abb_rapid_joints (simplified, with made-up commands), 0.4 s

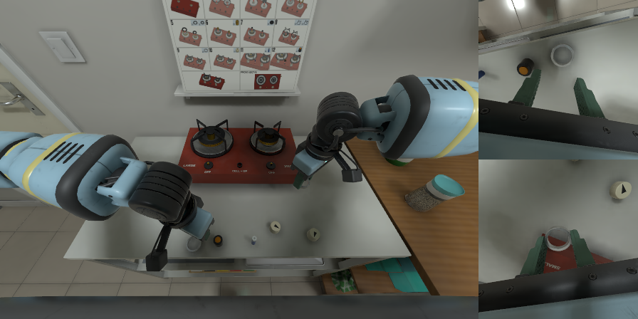R joints 135 42 -107 114 -86 78 -146, 471 -180 97, 0 0 -100, -60 80 0, 37. L joints 122 35 -102 135 79 -81 76, 350 111 54, 3 -2 -100, 42 91 -1, 52. Torso joints 316. Base. Head 0 50. Camera 219 0 483, 64 0 -76, 0 -100 0
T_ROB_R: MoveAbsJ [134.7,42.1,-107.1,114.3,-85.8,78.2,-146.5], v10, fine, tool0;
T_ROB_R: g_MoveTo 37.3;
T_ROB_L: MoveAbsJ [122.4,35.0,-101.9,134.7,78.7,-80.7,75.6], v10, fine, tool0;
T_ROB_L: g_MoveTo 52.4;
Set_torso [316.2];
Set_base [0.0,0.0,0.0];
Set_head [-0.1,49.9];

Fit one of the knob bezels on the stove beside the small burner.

T_ROB_R: MoveAbsJ [132.4,28.4,-103.7,97.4,-83.1,79.6,-149.5], v300, fine, tool0;
T_ROB_R: g_MoveTo 31.4;
T_ROB_L: MoveAbsJ [120.2,36.9,-103.5,137.6,76.9,-80.8,78.9], v80, fine, tool0;
Set_base [-0.2,-0.2,0.0];
Set_head [-0.1,49.7];
